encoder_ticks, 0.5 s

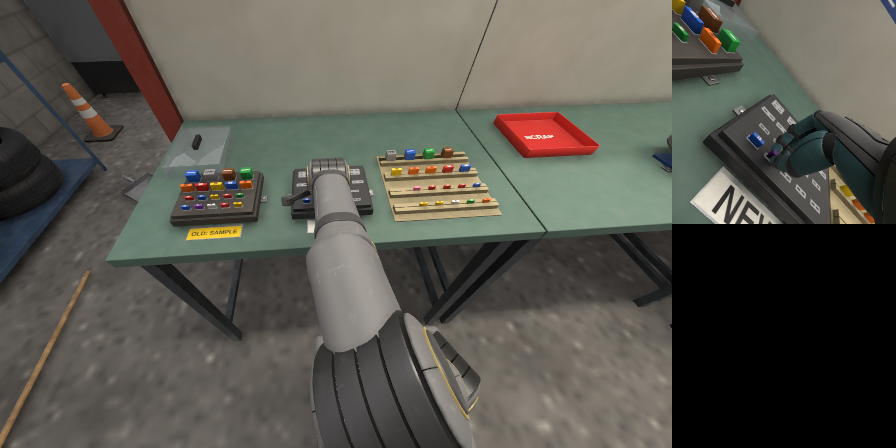R joints 60 -28 73 120 30 28 -3, 461 157 54, 13 0 -99, 99 4 13, 0, tips 12 32 104, 20 45 104, 5 45 105. Torso joints 404. Base. Camera 14 153 505, 62 -5 -78, -8 -100 0
2726,1726,2874,3409,2391,2363,2019,0,12,32,104,20,45,104,5,45,105,404,0,0,2048

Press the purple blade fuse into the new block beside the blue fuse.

2726,1724,2868,3395,2386,2382,2023,0,14,48,98,18,39,102,4,37,101,403,0,0,2048
